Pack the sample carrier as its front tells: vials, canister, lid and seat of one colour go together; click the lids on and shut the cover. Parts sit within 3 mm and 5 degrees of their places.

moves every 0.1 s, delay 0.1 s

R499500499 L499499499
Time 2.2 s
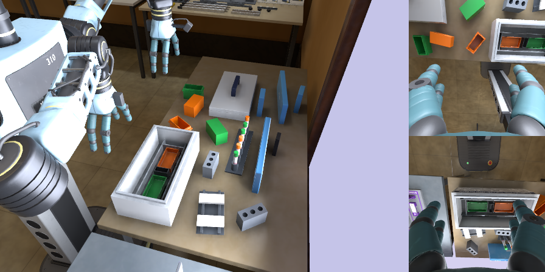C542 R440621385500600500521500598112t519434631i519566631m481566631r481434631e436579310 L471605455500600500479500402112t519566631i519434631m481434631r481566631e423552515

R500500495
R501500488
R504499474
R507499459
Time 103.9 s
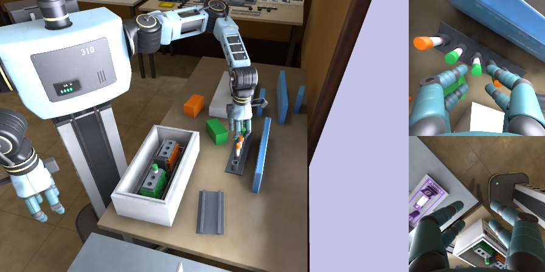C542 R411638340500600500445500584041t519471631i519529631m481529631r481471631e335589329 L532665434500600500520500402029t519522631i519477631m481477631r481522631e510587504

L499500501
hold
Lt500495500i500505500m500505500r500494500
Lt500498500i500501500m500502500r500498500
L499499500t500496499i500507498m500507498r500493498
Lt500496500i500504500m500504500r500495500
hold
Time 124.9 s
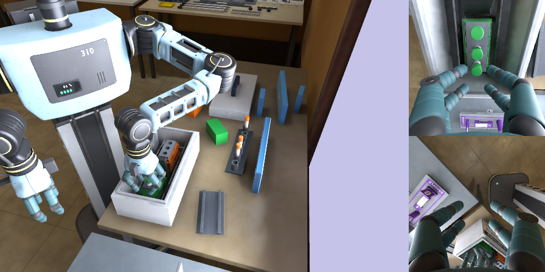C542 R411638339500600500445500584041t519471631i519529631m481529631r481471631e335590329 L460658370499600501597502476029t518522631i519477631m481478631r481521631e512601426

L502477502500501500500
L505464503500504500500
L515458508500512500500
L529458515500522500500
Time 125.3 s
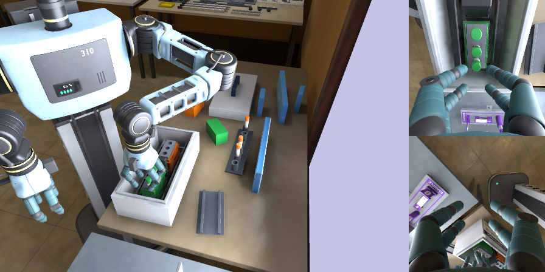C542 R411638339500600500445500584041t519471631i519529631m481529631r481471631e335590329 L461652370499600501597502475029t518522631i519477631m481478631r481522631e512598427

L542466521500532500500
L551477525500539499500
L555487527500542499500
L557494528500544499500
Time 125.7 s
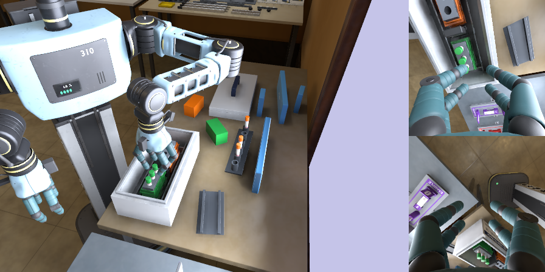C542 R411638339500600500445500584041t519471631i519529631m481529631r481471631e335590329 L472641375499600500585501448029t518522631i519477631m481478631r481522631e518593436

L558498528500544500500
L558499528500544500500
L558500528500544499500
L558500528500544499500
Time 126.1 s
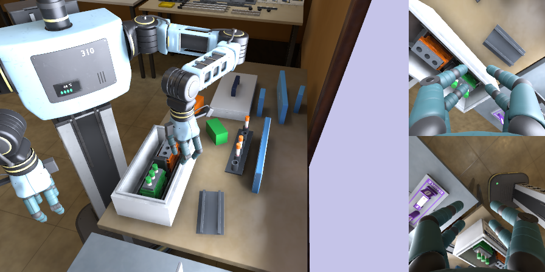C542 R411638339500600500445500584041t519471631i519529631m481529631r481471631e335590329 L490639383499600500551501414029t518522631i519478631m481478631r481522631e523592452

L558500528500544499500e501494541
L558499528500544499500
L558499528500544499500
L557500528500544499500
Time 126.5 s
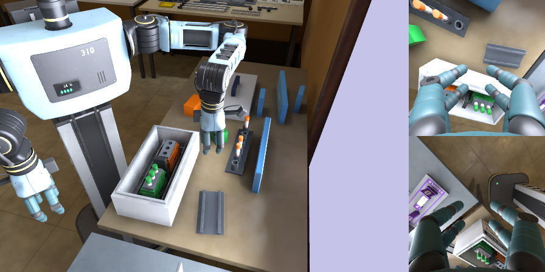C542 R411638339500600500445500584041t519471631i519529631m481529631r481471631e335589329 L509639392499600500505500400029t518522631i519478631m481478631r481522631e524590467

L557500528500544499500
L557501528500544499500
L557501528500544499500
L557502528500544500500
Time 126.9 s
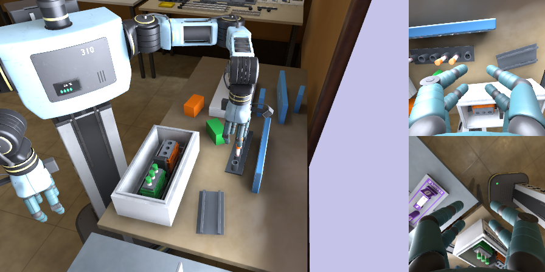C542 R411638339500600500445500584041t519471631i519529631m481529631r481471631e335589329 L528640400500600500458500409029t518522631i519478631m481478631r481522631e522589477

L558502528500543500500
L559504529500540500500
L554506526499533499500
L543508521500522499500
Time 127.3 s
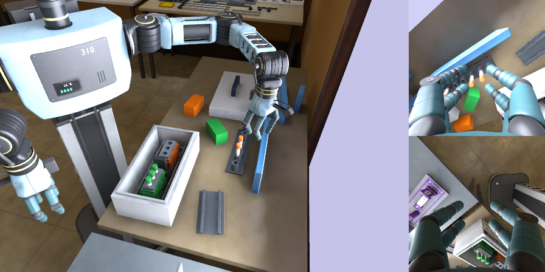C542 R411638340500600500445500584041t519471631i519529631m481529631r481471631e335589329 L547641409499600500422499438029t518522631i519478631m481478631r481522631e521589481

L528507514
L515504508500505499500
hold
hold
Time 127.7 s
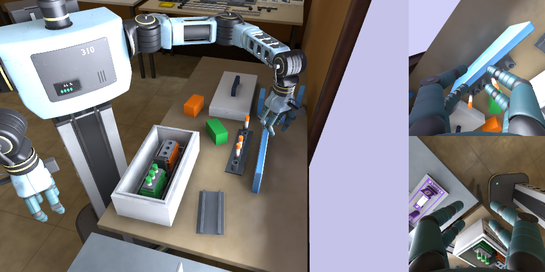C542 R411638340500600500445500584041t519471631i519529631m481529631r481471631e335589329 L558643415499600500411499454029t518522631i519478631m481478631r481522631e521590482

L499500501
hold
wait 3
L498499499
hold
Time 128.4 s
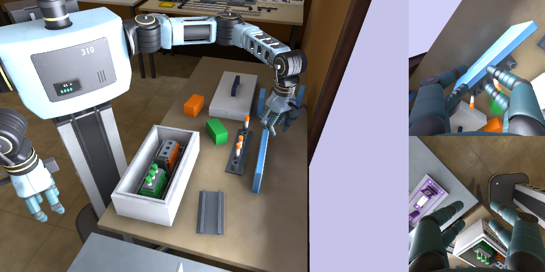C542 R411638340500600500445500584041t519471631i519529631m481529631r481471631e335589329 L559643415500600500411500454029t518522631i519478631m481478631r481522631e521590482

hold
L498499500
hold
hold
hold
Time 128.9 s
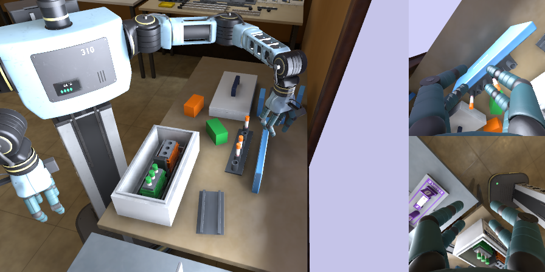C542 R411638340500600500445500584041t519471631i519529631m481529631r481471631e335589329 L558643415500600500411500454029t518522631i519478631m481478631r481522631e521590482

B496498500
B486493501
B471486501
B460480501
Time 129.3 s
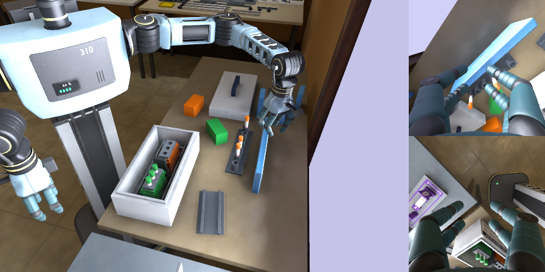C542 R409639341499600501445499583041t519471631i519529631m481529631r481471631e333589330 L556644416499600500411499454029t518522631i519478631m481478631r481522631e519590483

B454477501
R496499501 B456477502
B464481502
B477488501
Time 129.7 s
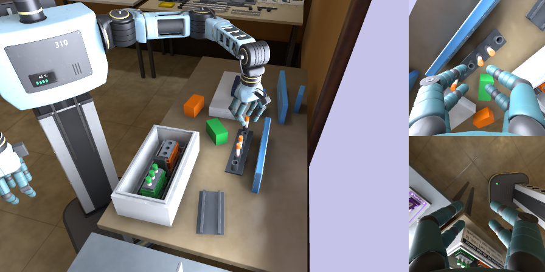C542 R387638352501600500445501583041t519471631i519529631m481529631r481471631e315589339 L534642428500600500411500454029t518522631i519478631m481478631r481522631e500590493

R505501497500500501500
hold
hold
hold
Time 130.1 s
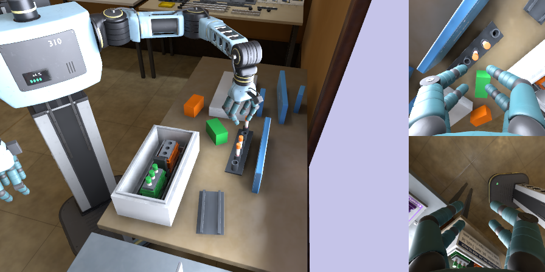C542 R385638352500600500444500583041t519471631i519529631m481529631r481471631e310589342 L532644429500600500411500454029t518522631i519478631m481478631r481522631e494590496

hold
hold
hold
hold
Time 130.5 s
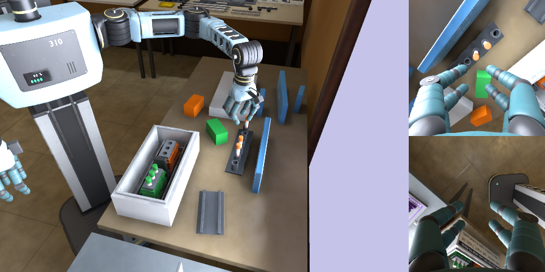C542 R385638353500600500444500583041t519471631i519529631m481529631r481471631e310589341 L532643429500600500411500454029t518522631i519478631m481478631r481522631e494590496

L500506501
L499513502
L499526504
L499538503
